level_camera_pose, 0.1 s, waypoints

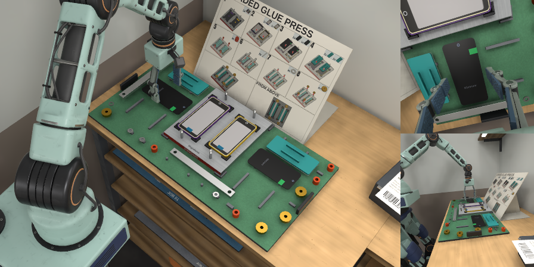R -90 1083 1037, 0 100 0, -66 0 -75, 81. Base. Camera 1137, 1 78 62, 100 -1 0
R478771509500600500434500425081 B500500500

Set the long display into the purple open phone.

R478775509500600501434500424081 B500500499
